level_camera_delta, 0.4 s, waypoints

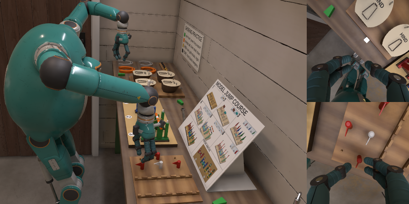R 16 619 857, 0 100 0, 57 0 -82, 26, tips 0 -22 145, 12 21 147, -12 21 147. L -148 497 1647, 1 100 0, 80 -1 -60, 28, tips 0 23 145, 12 -22 146, -12 -22 147. Base. Camera 685, 4 42 90, 100 -9 0

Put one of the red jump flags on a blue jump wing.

R502533499500500500501t500500501i500500500m500500500 L500500500500500500501t500501500i500500500m500500500 B500500500
